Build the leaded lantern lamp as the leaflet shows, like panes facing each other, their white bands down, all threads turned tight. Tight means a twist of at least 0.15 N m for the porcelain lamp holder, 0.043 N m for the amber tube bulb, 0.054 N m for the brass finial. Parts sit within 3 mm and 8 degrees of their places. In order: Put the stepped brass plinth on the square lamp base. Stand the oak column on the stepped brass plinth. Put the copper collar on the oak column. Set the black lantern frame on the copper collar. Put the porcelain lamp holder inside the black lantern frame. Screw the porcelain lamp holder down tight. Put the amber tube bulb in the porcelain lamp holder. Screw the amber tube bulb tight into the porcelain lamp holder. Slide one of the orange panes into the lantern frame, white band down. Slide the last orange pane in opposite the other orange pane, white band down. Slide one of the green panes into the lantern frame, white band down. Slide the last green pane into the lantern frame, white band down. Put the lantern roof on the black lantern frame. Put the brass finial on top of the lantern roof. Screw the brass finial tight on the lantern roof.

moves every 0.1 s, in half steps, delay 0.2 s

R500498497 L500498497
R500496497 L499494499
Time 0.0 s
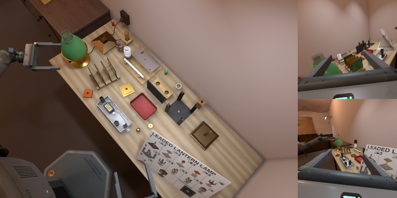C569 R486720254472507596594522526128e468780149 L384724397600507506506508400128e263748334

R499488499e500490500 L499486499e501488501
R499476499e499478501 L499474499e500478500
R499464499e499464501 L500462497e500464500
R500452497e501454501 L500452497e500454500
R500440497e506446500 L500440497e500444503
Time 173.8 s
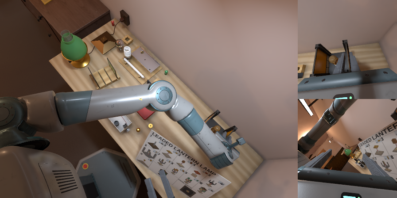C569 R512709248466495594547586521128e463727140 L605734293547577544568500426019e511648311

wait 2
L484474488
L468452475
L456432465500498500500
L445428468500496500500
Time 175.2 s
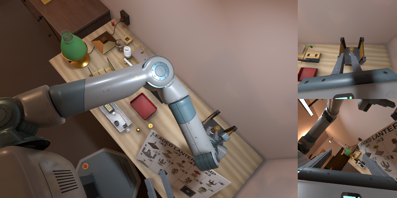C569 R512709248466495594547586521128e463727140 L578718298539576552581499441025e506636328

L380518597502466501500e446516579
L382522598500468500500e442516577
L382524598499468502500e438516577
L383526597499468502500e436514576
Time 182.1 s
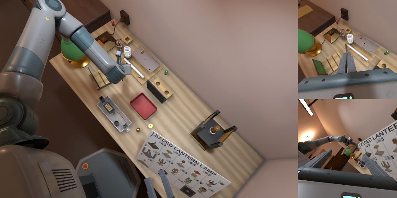C569 R511709249466496594547586521128e463727141 L467737394499577564600500501005e409638389

L579462434500548500500e539486498
L581462435500548500500e539484498
L580462432500548500500e533484500
L580462432501548498500e532480501
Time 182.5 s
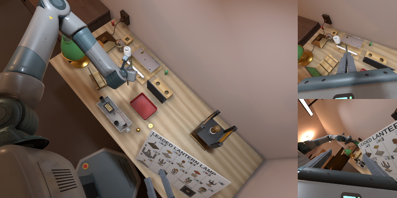C569 R511709249466496594547586521128e463727141 L481731384517577562596500473005e414636390

L580462432501548498500e532486499
L578462431501548498500e525496497
L578462431500548500500e521500497
L580462429500548500500e525494497
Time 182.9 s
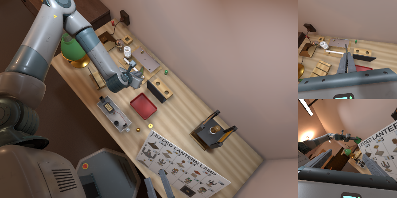C569 R511709248466496594547586521128e463727141 L495725373534576555585500448005e420633389

L580462429500550500500e530480497
L580462429498550499500e534472495
L578462428498548499500e536470494
L578462428500548500500e538468496
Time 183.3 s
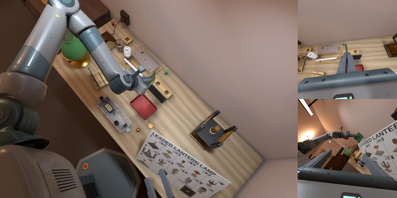C569 R511709248466496594547586521128e463727141 L508719361547577544567501426005e425632389

L579460427501548498500e542468493
L577462426501548498500e543466492
L576462427498548499500
L574462426500548500500e536482492
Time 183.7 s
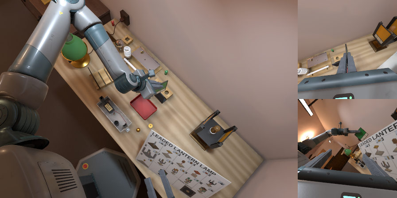C569 R511709248466496594547586521128e463727141 L522713349558577528544500410005e431627388

L574462426500548500500
L574462426501548498500
L574464426499548497500
L573466425498548499500e560454476
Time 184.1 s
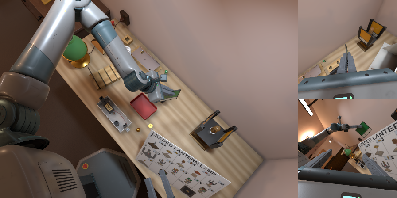C569 R512709248466496594547586521128e463726140 L535707337563577511517500401005e438623386

L573466425498550499500e566444470
L572468427500550500500e573438463
L572472427500548500500e576438458
L569476428500548500500e578450454
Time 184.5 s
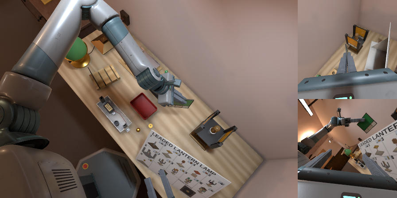C569 R511709248466496594547586521128e463726141 L548702325564577492488500401005e448616383

L568480429501546498500e576464453
L566484433501546498500e575476452
L563490438501542498500e571492455
L563494438499542497500e562530465
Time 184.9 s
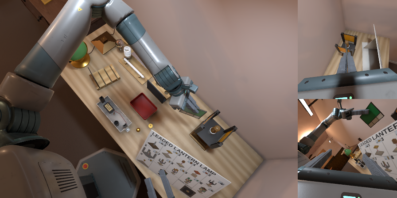C569 R512709248466496594547586521128e463726140 L560699313559577475461500408005e460607375

L564500436499542497500e557566472
L555504438498540499500
L545504448498536499500
L529502461498526499500
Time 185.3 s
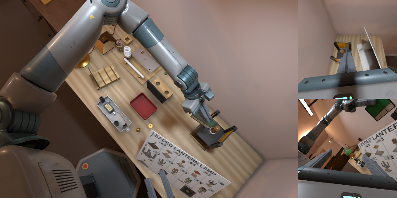C569 R512709248466495594547586521128e463727140 L571698302551577461439500421005e471610369

L514500478
L504498490499506497500
hold
hold
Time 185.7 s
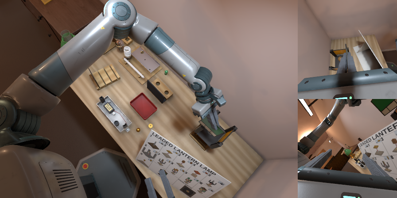C569 R512709248466496594547586521128e463726140 L578699295543577453427499432005e477620366

hold
hold
hold
hold
L496498500
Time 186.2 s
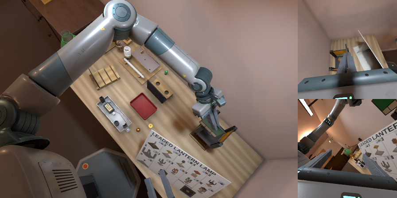C569 R512709248466495594547586521128e463726140 L578699295544576452426500432005e477620366

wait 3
L511500486
L521504473
L529506464
L527508468
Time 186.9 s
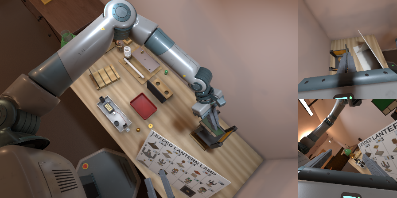C569 R512709248466495594547586521128e463726140 L578699295544576452426500432005e478621365

L518510476
L507514488
L500516496
L498516499
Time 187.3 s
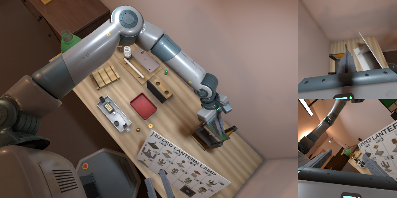C569 R512709248466495594547586521128e463726140 L583701290543576452426500432005e483622361

L497512501500502500500
hold
hold
hold
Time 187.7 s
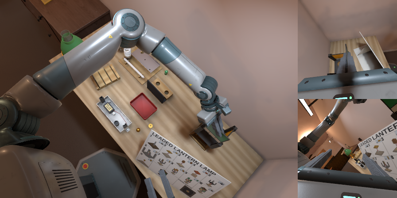C569 R512709248466495594547586521128e463726140 L584704289544576452426500433005e484624360

hold
hold
hold
L496496500
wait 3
L496520500
L496546500
L496572500
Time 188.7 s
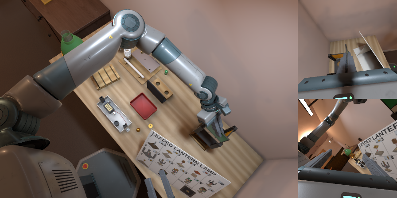C569 R512709248466495594547586521128e463726140 L584704289543576452426500433005e484625360

L497584501e511556486
L496592500
L496592500
L496580500
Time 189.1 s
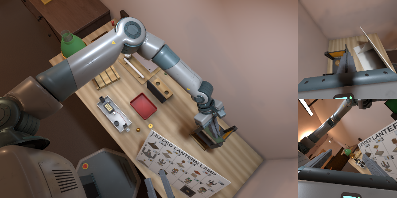C569 R512709248466495594547586521128e463727140 L584717289543576451426500433005e485632359

L494566501
L494548501
L494532501
L494518501
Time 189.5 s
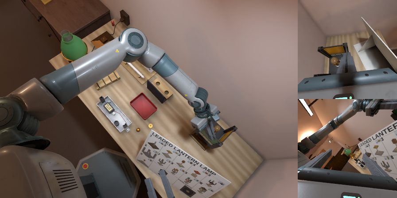C569 R512709248466495594547586521128e463727140 L584730289543576452426500433005e486641357

hold
hold
hold
L494500501500500500514
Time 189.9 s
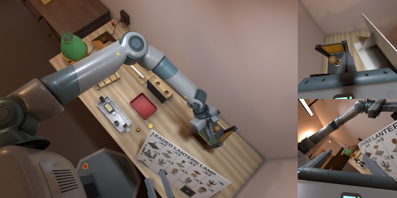C569 R512709248466495594547586521128e463727140 L584733289543576452426500433005e486644356

hold
L497500501
hold
hold
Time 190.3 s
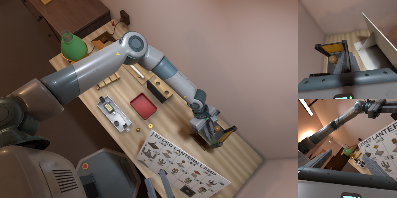C569 R512709248466495594547586521128e463727140 L583734289543577452426500433019e486644356

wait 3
L497496498
hold
hold
L498498499
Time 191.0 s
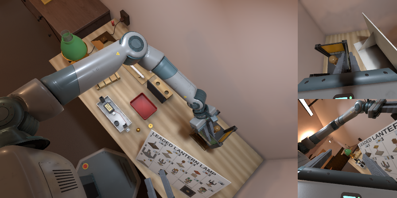C569 R512709248466495594547586521128e463727140 L584734289543576452426500433019e486645356

hold
hold
L485476512
L472454525
L460434541500498500500
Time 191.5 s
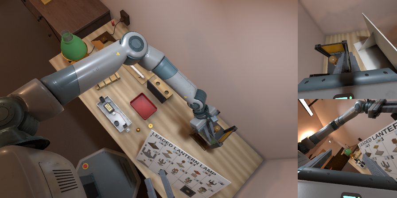C569 R512709248466495594547586521128e463727140 L584734289543576452426500433019e486645356

L451428547500494500500
L448438550500484500500e461418544
Re502498501 L447454547502474501500e471398531
L446470542501468503500e473410524
